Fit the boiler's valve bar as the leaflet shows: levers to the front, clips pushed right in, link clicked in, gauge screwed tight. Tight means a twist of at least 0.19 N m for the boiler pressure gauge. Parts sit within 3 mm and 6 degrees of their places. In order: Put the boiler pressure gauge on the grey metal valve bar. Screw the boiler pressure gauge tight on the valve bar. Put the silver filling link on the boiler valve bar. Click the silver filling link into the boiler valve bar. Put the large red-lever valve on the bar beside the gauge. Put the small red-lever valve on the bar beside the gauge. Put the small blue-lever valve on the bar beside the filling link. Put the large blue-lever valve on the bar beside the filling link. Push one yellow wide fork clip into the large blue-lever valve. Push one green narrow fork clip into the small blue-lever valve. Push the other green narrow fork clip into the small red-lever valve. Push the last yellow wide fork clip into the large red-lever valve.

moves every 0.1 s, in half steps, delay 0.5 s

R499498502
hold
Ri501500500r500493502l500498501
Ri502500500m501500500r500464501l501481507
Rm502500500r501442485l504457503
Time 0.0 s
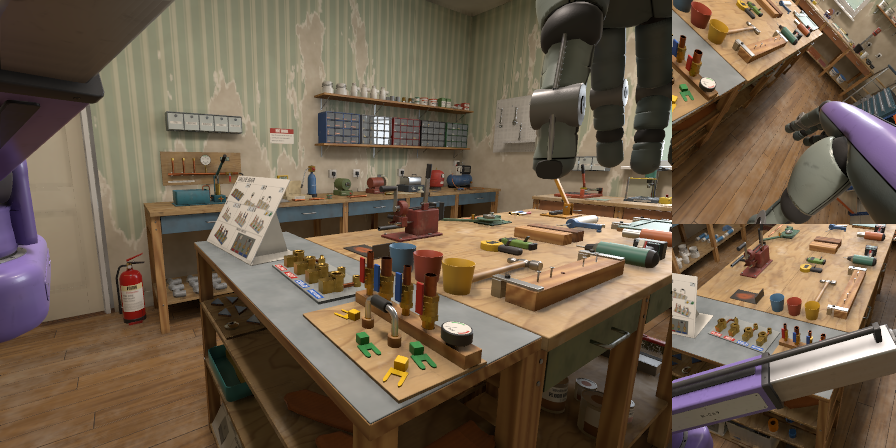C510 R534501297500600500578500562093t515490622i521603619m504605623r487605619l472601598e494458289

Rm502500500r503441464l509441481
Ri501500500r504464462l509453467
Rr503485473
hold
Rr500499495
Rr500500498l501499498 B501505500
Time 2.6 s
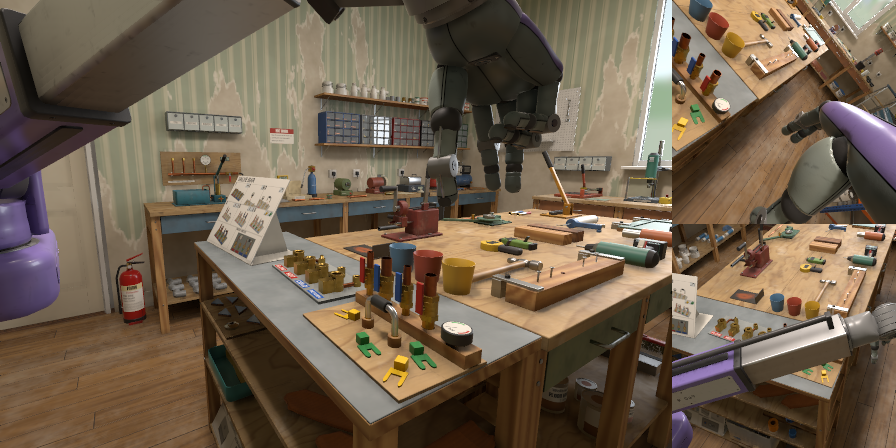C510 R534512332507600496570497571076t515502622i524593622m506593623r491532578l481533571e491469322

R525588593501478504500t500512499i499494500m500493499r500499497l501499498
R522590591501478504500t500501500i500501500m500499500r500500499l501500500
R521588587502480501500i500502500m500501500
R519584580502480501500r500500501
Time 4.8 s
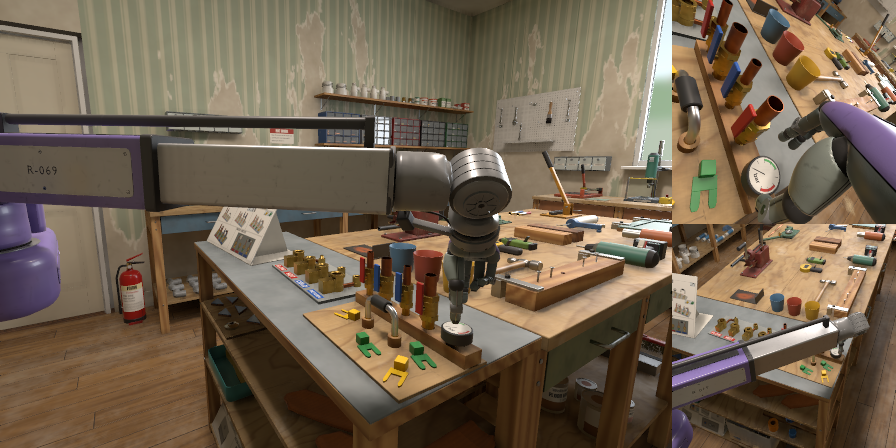C510 R548560381500600500537500593065t515508622i524588623m506587623r492531578l482532570e517509358

R498514501t500509500i500491500m500495500
R498506499i500491500m500495500
Ri500497500m500496500
Rt500492500i500497500m501500500
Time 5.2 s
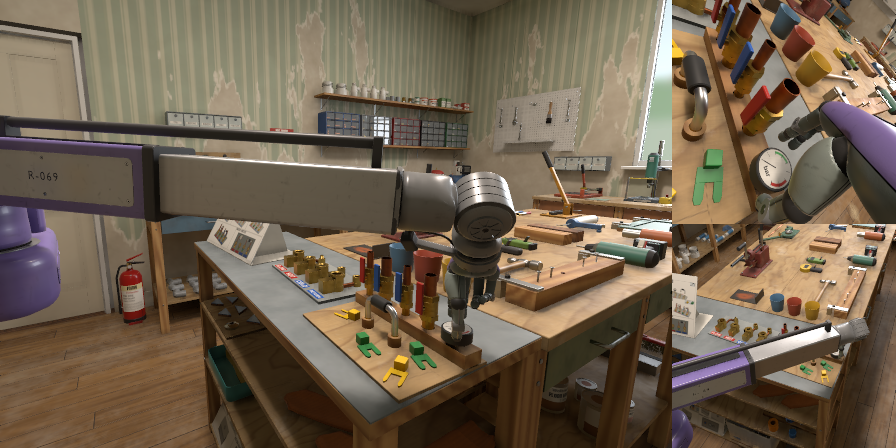C510 R549568381500600499533501594061t515510622i524587623m506585623r492531578l482532570e519516357

Rt500501499m500497499r500500499
Rt501512497i499493499m500492498r500499496l501499497
Rt502523494i499488498m499487497l502499496
Rt501520495r500499496
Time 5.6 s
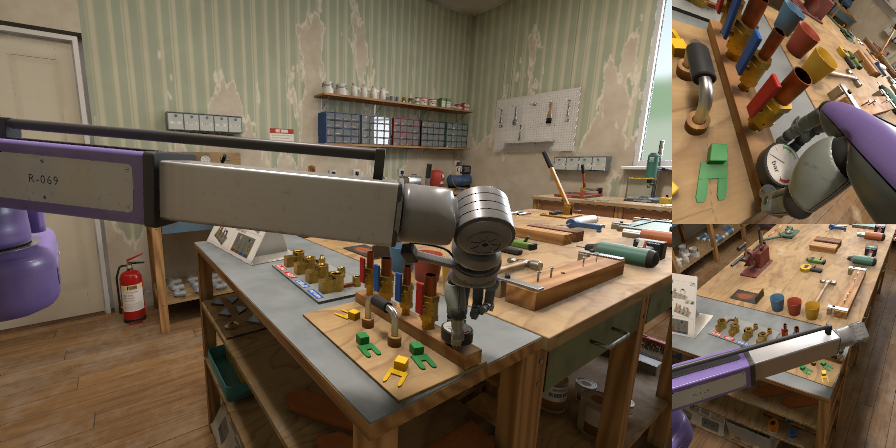C510 R549571381500600500533500595046t515518622i524578623m506579623r492531578l482532570e519518357

R498490501t501520495i499488498m500487497r500499496l502499496
R498480501r500499496l501499496
R498466501t501521495i499489499r500499496l501499496
R498458501r500499496l501499496
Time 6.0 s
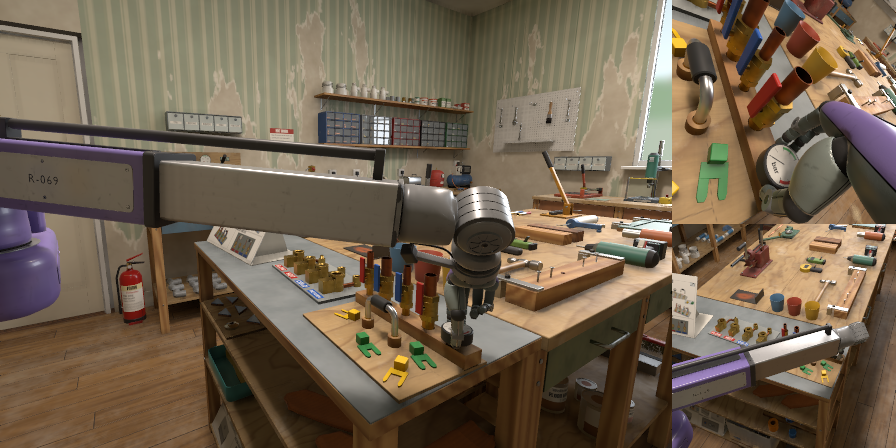C510 R549571381500600500533500595043t516518621i523575623m506576622r492530575l483531567e519518357

R498462501r500499496l501500497
R498472501r500499496
Rr500499496l500501498
R498494501
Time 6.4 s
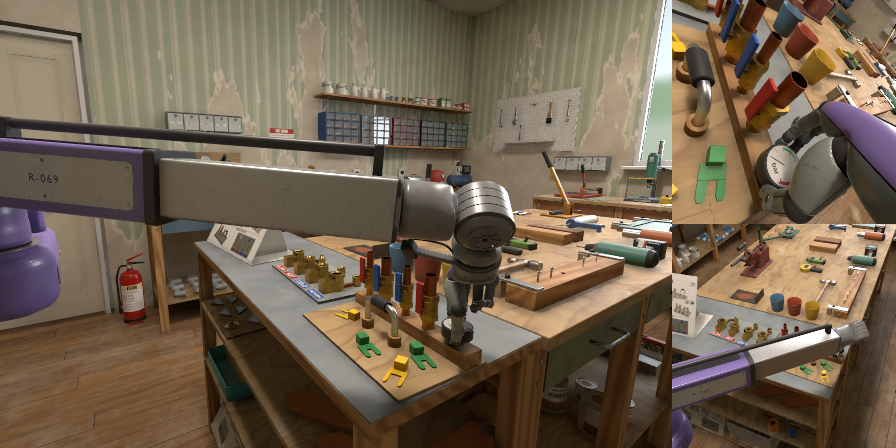C510 R549567381500600500533500595043t515517622i523575623m506575622r492529572l483530562e518515357

hold
Rr500500497l500501499
hold
R497486503499500496500
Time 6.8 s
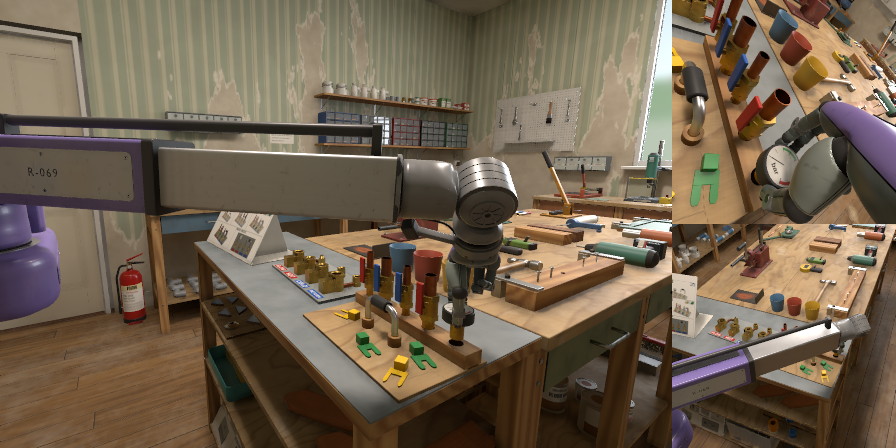C510 R549562381500600500533501594043t515517622i524575623m506575622r492528567l484530559e518510357

R496466509500500492500
R493434520499500490500
R492402531498500492500
R491384544498500494500
R490382556
R483408577
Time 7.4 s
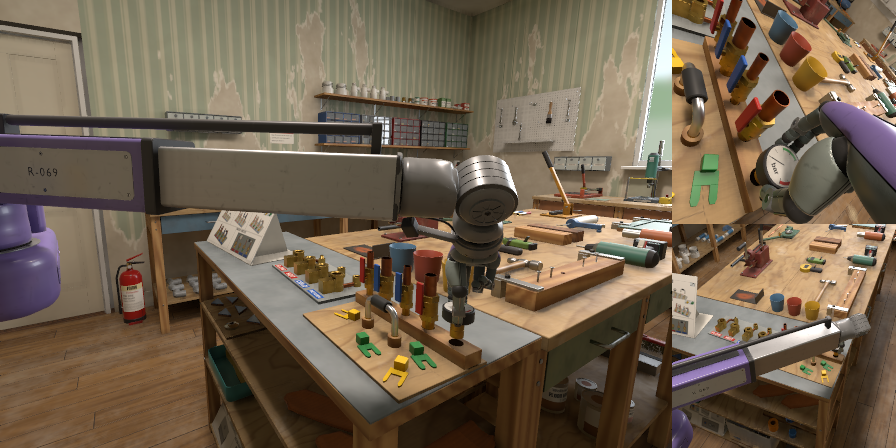C510 R549560381501600499533500595043t515517622i524575623m506575622r492528565l483531556e517508358

R475448602502500499500
R468484620502502501500
R465506625503502503500
R461514626503500505500
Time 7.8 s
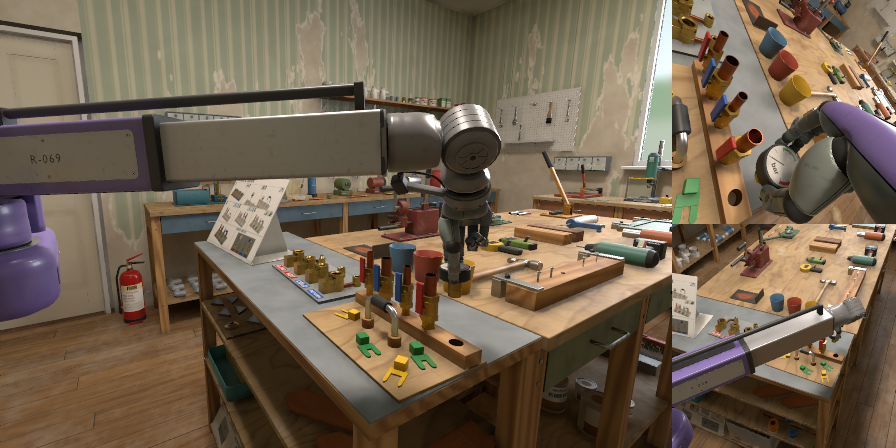C510 R547537391507600498533499594043t515517622i524575623m506575622r492528564l483531556e513489366

R459518625502500506500
R456518623
R452520623501502504500
R448520622
